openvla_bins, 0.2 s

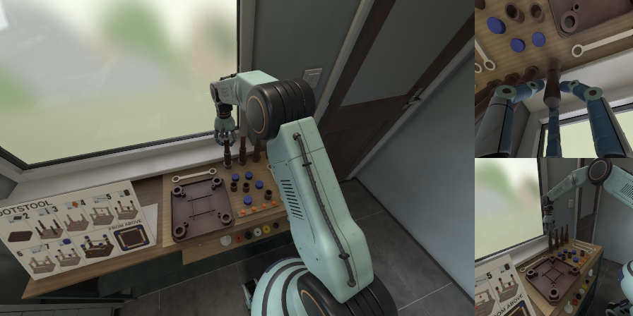R -54 -78 781, 1 67 75, -83 -41 37, 27, tips 0 -26 147, 16 9 147, -17 10 147. Base. Camera 743, 0 -66 -75

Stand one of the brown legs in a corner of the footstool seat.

128 128 129 128 128 128 14 128 130 128 127 127 128 129 127 128 128 128 128
